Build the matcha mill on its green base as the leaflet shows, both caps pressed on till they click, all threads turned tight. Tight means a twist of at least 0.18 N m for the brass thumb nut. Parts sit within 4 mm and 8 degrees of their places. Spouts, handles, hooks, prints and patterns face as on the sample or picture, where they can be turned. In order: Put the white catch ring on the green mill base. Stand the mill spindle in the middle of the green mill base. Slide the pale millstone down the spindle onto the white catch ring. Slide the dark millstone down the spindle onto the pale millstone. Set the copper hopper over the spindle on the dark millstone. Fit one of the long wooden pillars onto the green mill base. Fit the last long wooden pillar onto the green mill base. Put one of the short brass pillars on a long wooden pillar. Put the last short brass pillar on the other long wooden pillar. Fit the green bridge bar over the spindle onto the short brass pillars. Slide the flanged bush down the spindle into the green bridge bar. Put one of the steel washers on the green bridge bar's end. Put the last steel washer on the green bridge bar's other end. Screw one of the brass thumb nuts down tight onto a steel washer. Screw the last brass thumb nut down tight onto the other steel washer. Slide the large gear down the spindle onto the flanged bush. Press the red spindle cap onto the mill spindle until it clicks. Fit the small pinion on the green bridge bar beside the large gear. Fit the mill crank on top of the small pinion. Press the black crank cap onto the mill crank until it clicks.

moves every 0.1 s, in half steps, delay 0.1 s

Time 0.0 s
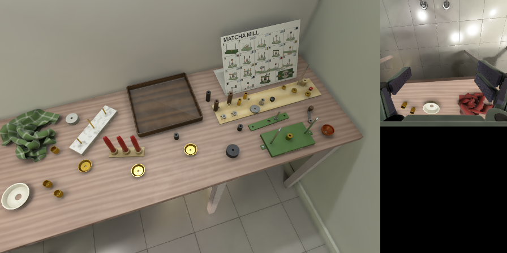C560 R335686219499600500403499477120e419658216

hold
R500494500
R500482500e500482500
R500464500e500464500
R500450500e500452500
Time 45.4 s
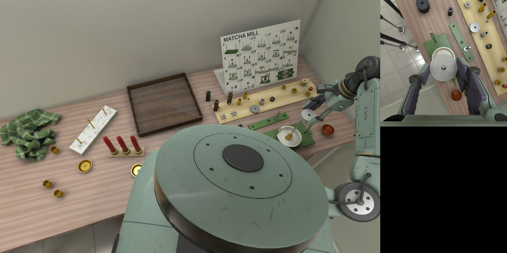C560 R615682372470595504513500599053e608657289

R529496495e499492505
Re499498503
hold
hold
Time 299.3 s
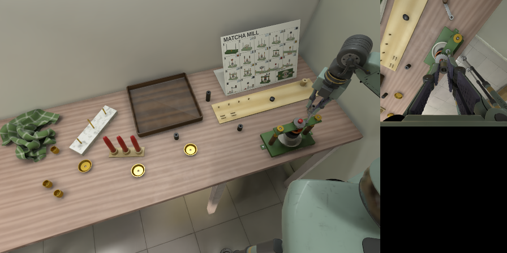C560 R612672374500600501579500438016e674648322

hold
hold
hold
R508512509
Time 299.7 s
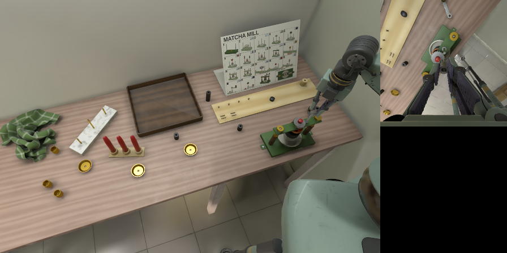C560 R613671372500600500580500440016e675648319

R515522519
R516528521
R511526515
R504522507
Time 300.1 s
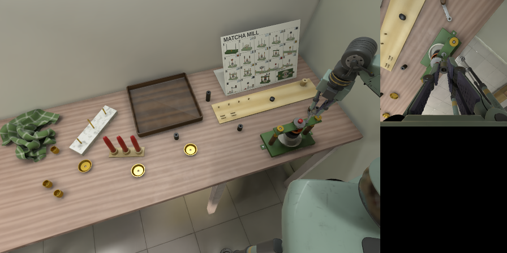C560 R615676375500600500580500440016e676650320

R501516502
R500508500499500498500
hold
hold
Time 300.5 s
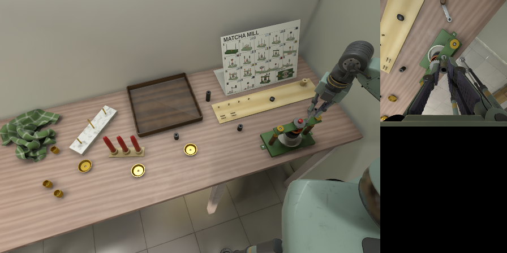C560 R616679376501600500580499440016e677652320

hold
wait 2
R500520500
R500540500
R500554500e512512489
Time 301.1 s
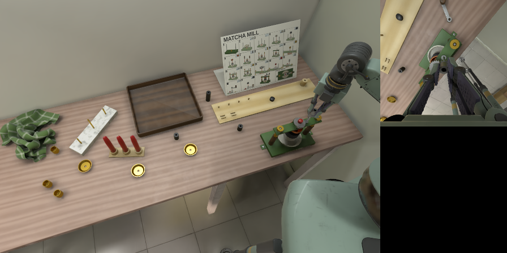C560 R616681376501600500580499440016e677652320

R500550500e509496479
R500538500e505494481
R498526501
R498512501
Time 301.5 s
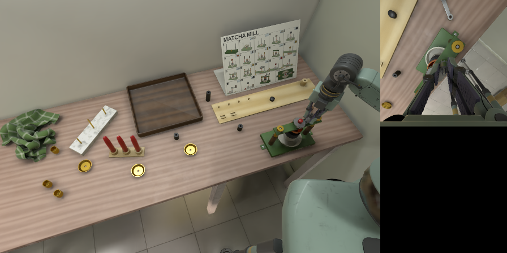C560 R616690376501600500580499440016e679653317

hold
hold
R500500500
hold
hold
hold
R500500500500500500510
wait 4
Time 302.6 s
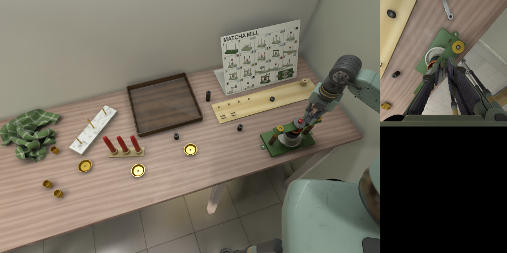C560 R616691376501600500580499440016e679654317

hold
hold
hold
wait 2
R500480500
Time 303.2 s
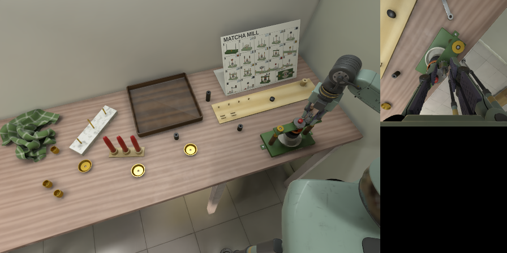C560 R616691376501600500580499440026e679654317

R501456502
R506438506499496503500
R515438514498490504513
R535480533495480503500
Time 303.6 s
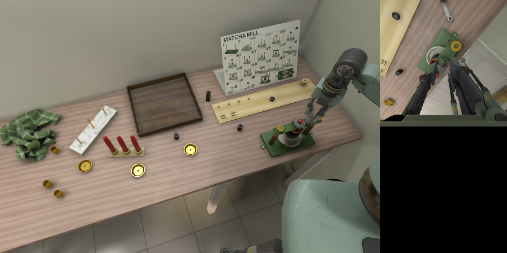C560 R616683376500600500581500441026e678651317

R552532551493470504500e505528518
R560566558491466505500e510534513
R559576556491466505500e507522508
R546584545494472501500e506518506
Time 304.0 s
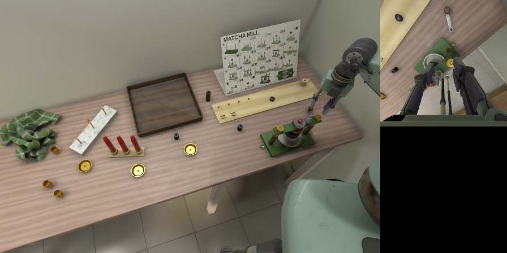C560 R624684384498600496589500454039e678655320

R540596537496478500500e509534511
R535604533496480500500
R531598531497482502500e507536512
R526578525498486501500e502512503
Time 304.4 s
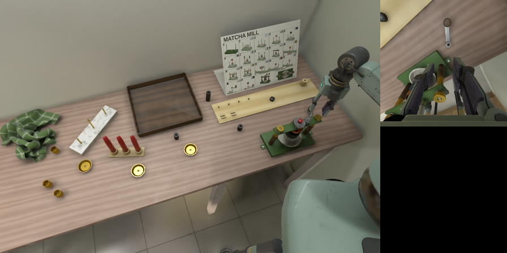C560 R635705393497599489596500473039e680662323

R518550515500490500500e501504502
R508526507
R504510502
hold
